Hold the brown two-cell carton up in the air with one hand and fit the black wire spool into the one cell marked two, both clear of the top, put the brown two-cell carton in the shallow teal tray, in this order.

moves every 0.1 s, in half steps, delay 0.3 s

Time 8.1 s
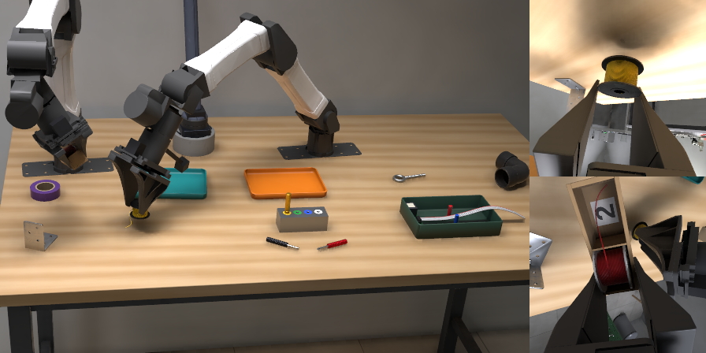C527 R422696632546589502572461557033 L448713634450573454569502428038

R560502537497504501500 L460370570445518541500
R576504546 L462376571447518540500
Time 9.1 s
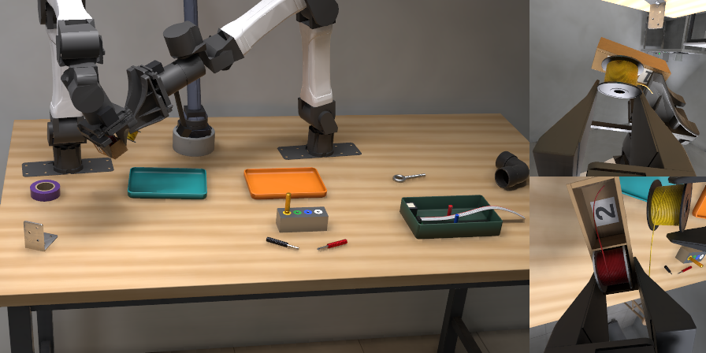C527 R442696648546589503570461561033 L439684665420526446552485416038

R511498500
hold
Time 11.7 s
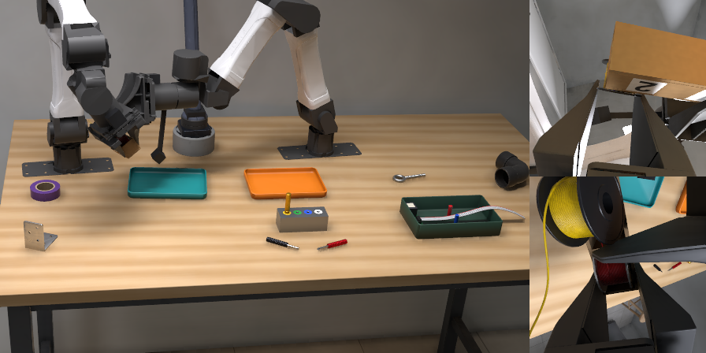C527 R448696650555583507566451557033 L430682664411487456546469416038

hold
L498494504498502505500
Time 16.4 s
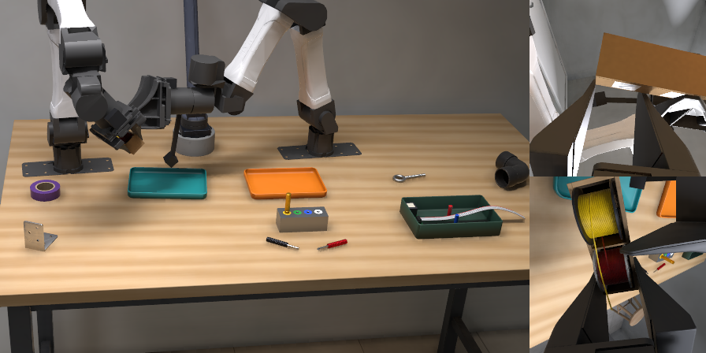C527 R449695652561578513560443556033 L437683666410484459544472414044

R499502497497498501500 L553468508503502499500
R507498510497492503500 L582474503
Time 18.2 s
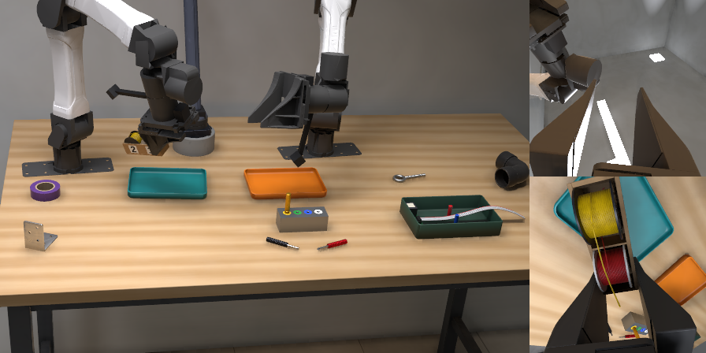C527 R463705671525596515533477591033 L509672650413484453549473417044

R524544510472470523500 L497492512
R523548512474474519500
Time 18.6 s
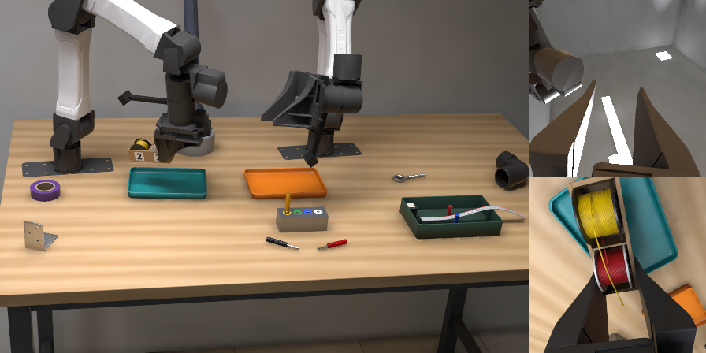C527 R466711675511599507519491598033 L513671650411484458545472415044

R517546510
R514532504
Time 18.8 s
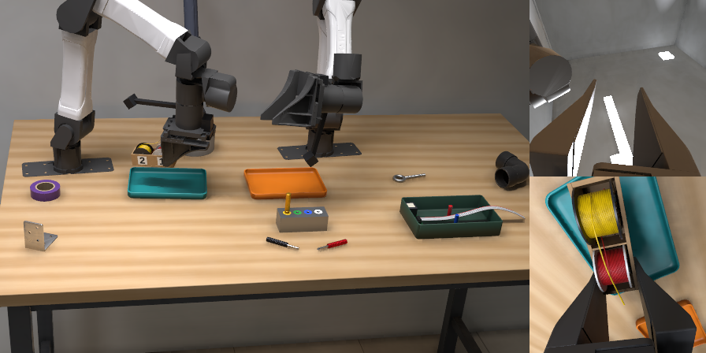C527 R468715677505600503512497599033 L513671650410484459544471415044

R512520499
hold
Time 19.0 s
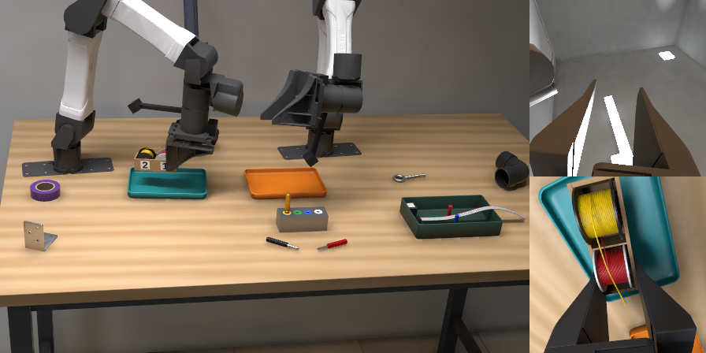C527 R469718679502600500507500600033 L513671651410484459544471415044

hold
hold
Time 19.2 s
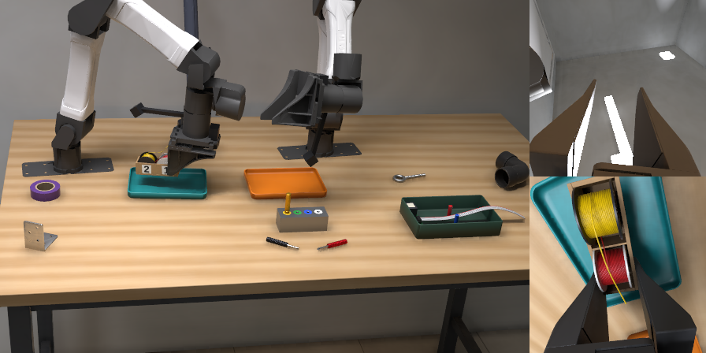C527 R470721680502600498507502600033 L513671651410484459544471415044

hold
R504512502503500503500
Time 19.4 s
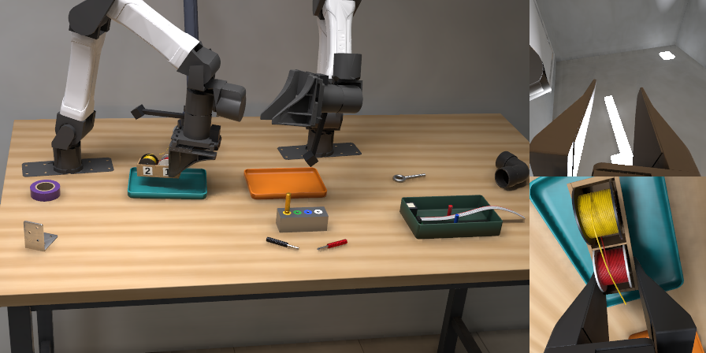C527 R470721679502600498507502600033 L513671651410484459544471415044

R505522502507498505500
R505530502
R505534504507496503500
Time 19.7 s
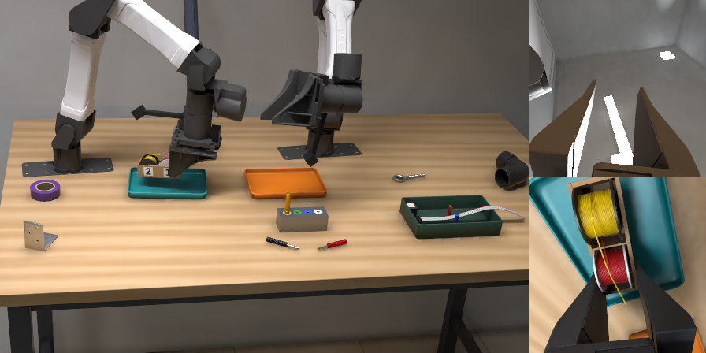C527 R471722679503600497507502600033 L513671651410484459544471415044

R505532504
R503530503
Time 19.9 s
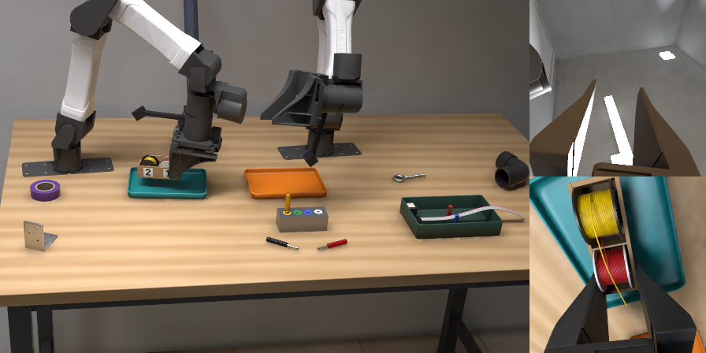C527 R471723679501600498507502600033 L513671651410484459544471415044

hold
R504512500502498496500
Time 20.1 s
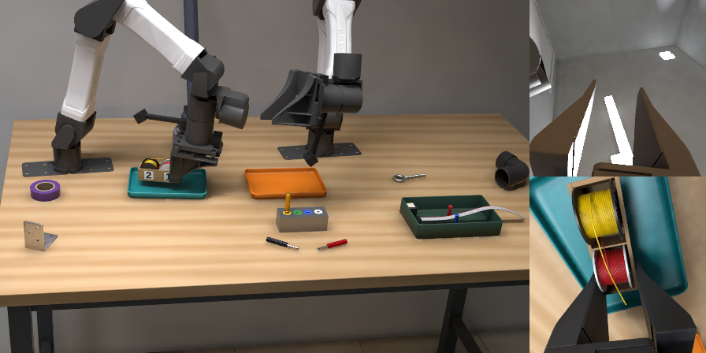C527 R471726680499600500507500600033 L513671651410484459544471415044

hold
hold
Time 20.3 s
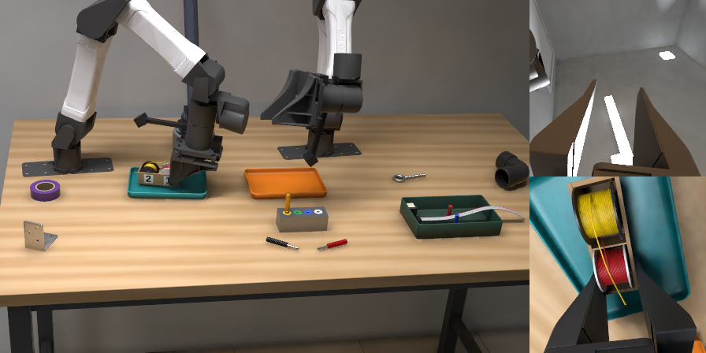C527 R470727680498600500507500600033 L513671651410484459544471415044

hold
R506502501501498498515
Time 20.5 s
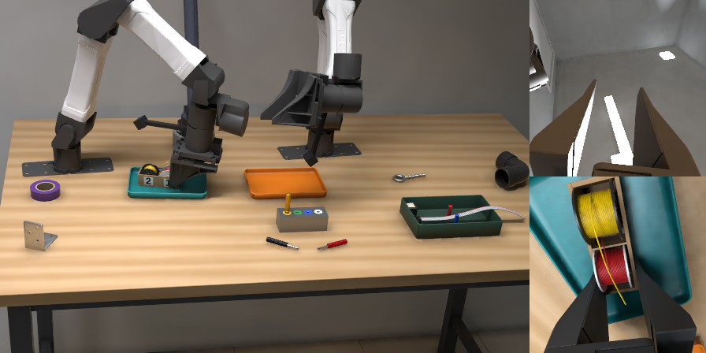C527 R470728680499600501507500600033 L513671651410484459544471415044

hold
hold
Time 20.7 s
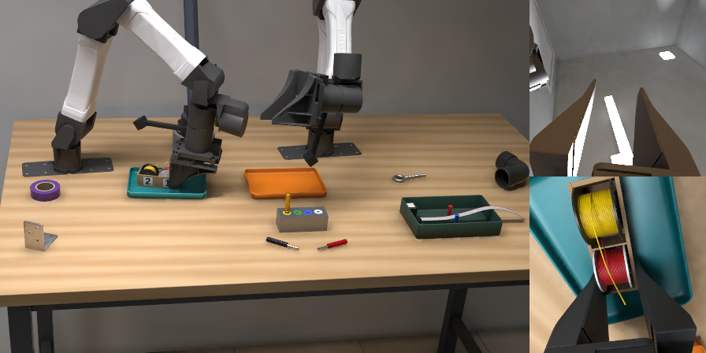C527 R470729680499600501507500600033 L513671651410484459544471415044

hold
R502496501
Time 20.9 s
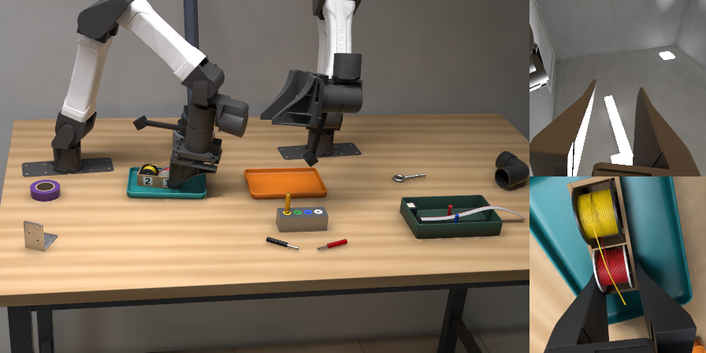C527 R470729680499600501507500600042 L513671651410484459544471415044

R497484501502498501500
R493462501501500503500
R492432503
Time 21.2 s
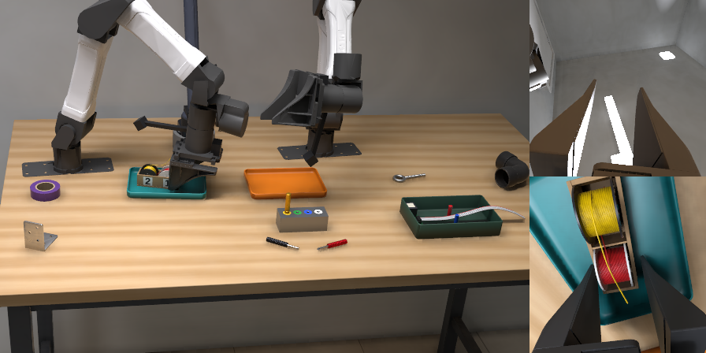C527 R471729680499600501507500600048 L513671651410484459544471415044

R489408506
R486392507
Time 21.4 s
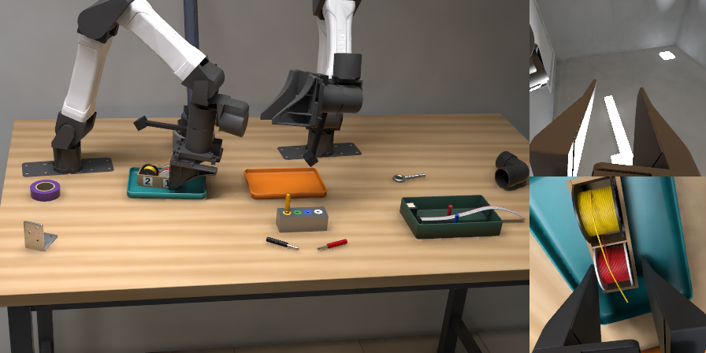C527 R471727680499600500507500600048 L513671651410484459544471415044

R481392509
R474402508
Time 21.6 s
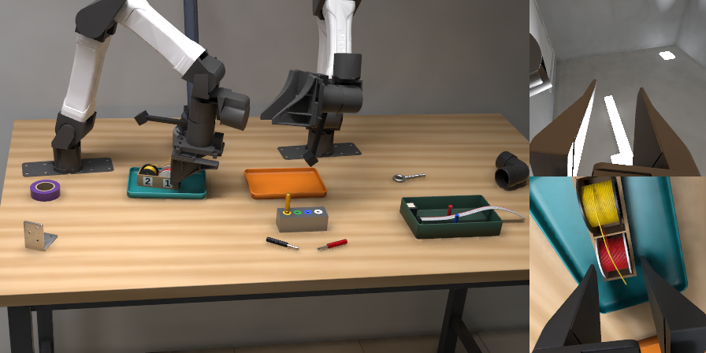C527 R472723679501600500506500600048 L513671651410484459544471415044

R470422509
R471448507
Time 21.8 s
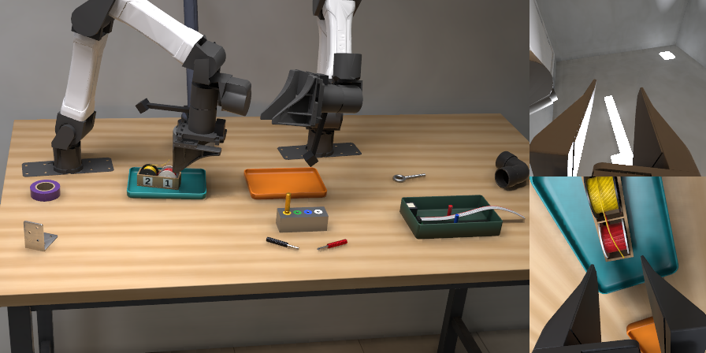C527 R473715679503600500506500600048 L513671651410484459544471415044

hold
R482486505
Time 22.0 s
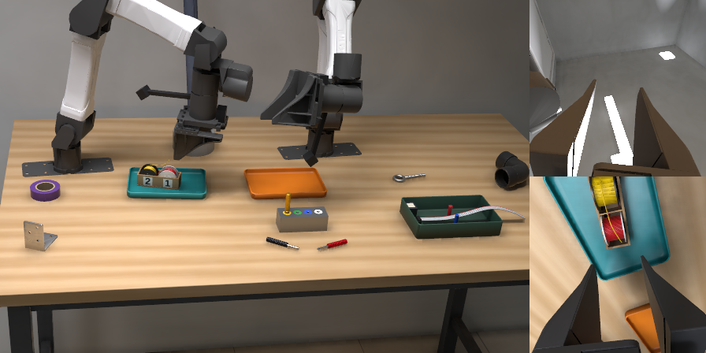C527 R473707680502600500506500600048 L513671651410484459544471415044

hold
hold
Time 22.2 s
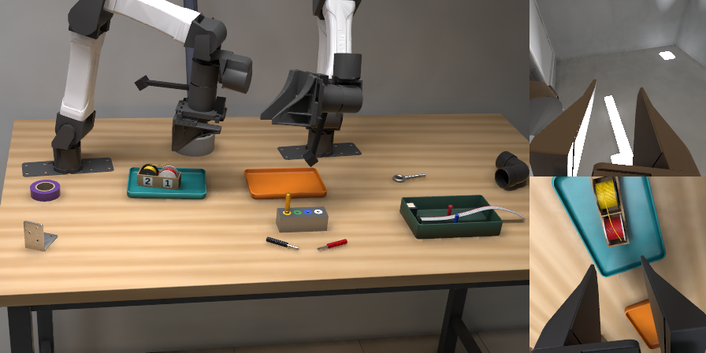C527 R471704680500600500506500600048 L513671651410484459544471415044

hold
hold
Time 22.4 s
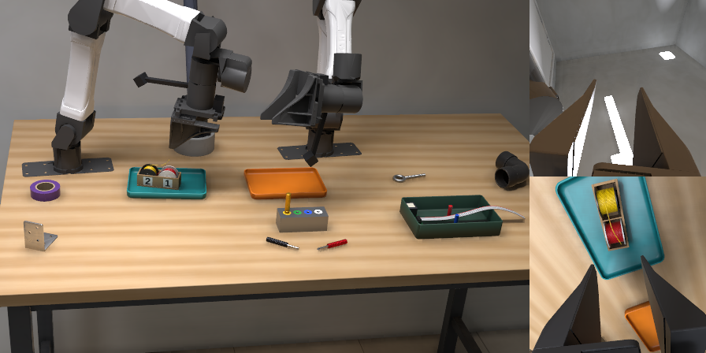C527 R470703680498600501506499600048 L513671651410484459544471415044

hold
hold
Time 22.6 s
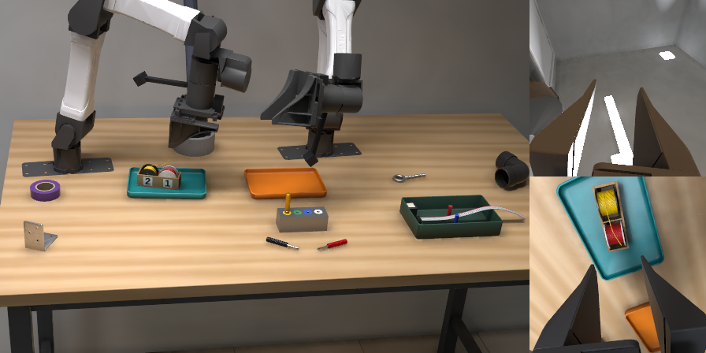C527 R470703680498600501506499600048 L513671651410484459544471415044

hold
hold
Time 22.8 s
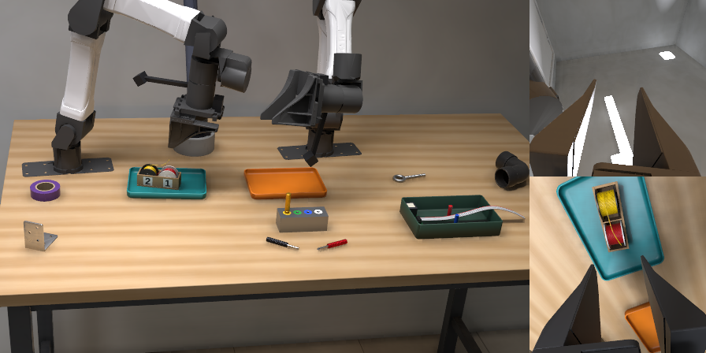C527 R470703680498600501506499600048 L513671651410484459544471415044

hold
hold
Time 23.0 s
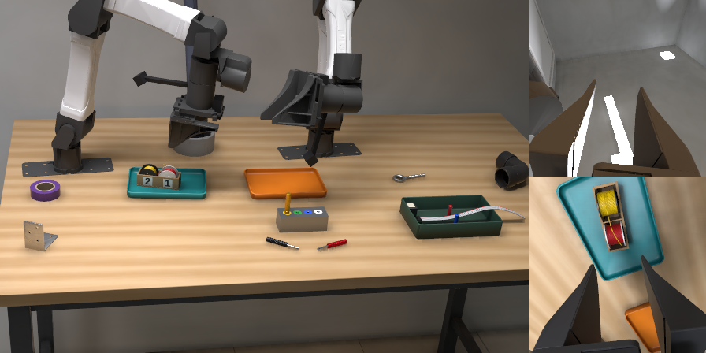C527 R470703680498600501506499600048 L513671651410484459544471415044

hold
hold
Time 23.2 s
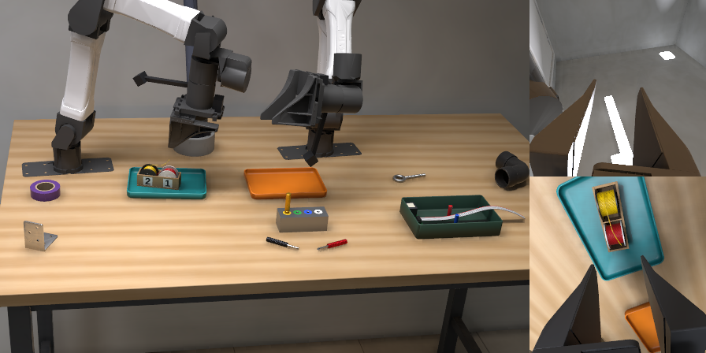C527 R470703680498600501506499600048 L513671651410484459544471415044

done
